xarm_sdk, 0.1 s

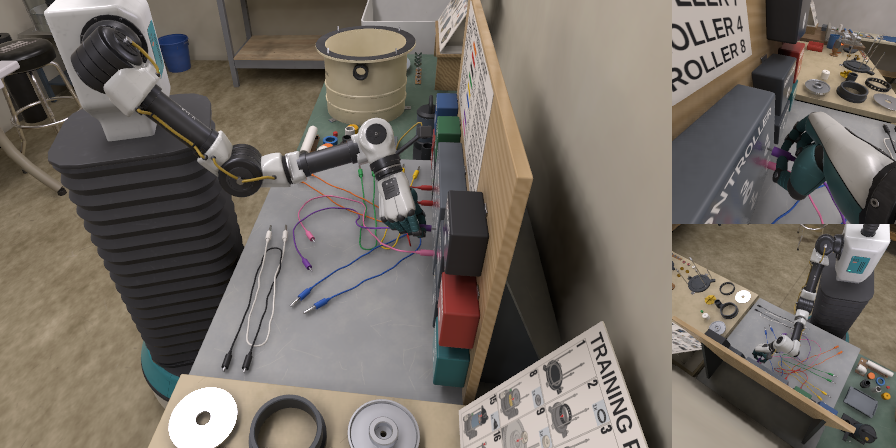R 584 -437 927, 48 -18 -86, -35 -94 0, 2, tips 18 33 107, 18 55 110, 7 46 62, -10 43 55, -22 42 50. Base. Camera 290 -1142 1583, 12 76 -64, 98 -19 -5
arm.set_servo_cartesian([584.0, -436.5, 927.0, 179.8, -30.9, -20.6])
arm.set_gripper_position(21)
arm.move_thumb(17.9, 33.0, 107.0)
arm.move_index(18.3, 55.3, 110.1)
arm.move_middle(6.7, 45.5, 61.8)
arm.move_ring(-9.8, 43.2, 55.2)
arm.move_little(-21.7, 42.4, 50.5)
base.move(0.0, 0.0, 0.0)

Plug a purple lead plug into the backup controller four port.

arm.set_servo_cartesian([592.1, -438.7, 928.3, 179.9, -31.0, -20.5])
arm.set_gripper_position(5)
arm.move_thumb(18.9, 46.1, 99.0)
arm.move_index(22.3, 37.3, 97.1)
arm.move_middle(6.7, 45.5, 62.8)
arm.move_ring(-10.2, 43.7, 55.1)
arm.move_little(-21.3, 42.4, 50.6)
base.move(-0.1, 0.1, 0.0)
